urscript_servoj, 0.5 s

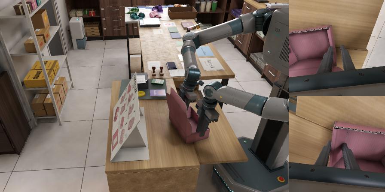R joints 71 23 -90 91 63 -80 70, 651 -77 40, 17 0 -99, 0 100 0, 34. L joints 76 30 -90 93 72 -80 65, 653 135 78, 11 -2 -99, -1 100 -2, 24. Torso joints 820. Base. Camera 1200 867 938, -26 -77 -58, -94 33 -1
servoj([1.2438, 0.4016, -1.5663, 1.5845, 1.1035, -1.3899, 1.2275]) # right
rq_move(187) # right
servoj([1.3204, 0.5200, -1.5648, 1.6198, 1.2527, -1.4017, 1.1305]) # left
rq_move(208) # left
set_torso([0.820])
set_base([0.000, 0.000, 0.0000])

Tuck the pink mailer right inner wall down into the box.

servoj([1.2459, 0.4193, -1.5670, 1.5948, 1.1005, -1.3918, 1.2184]) # right
rq_move(227) # right
servoj([1.3075, 0.5119, -1.5788, 1.6080, 1.2362, -1.3961, 1.1334]) # left
rq_move(207) # left
set_torso([0.819])
set_base([0.000, 0.000, 0.0003])
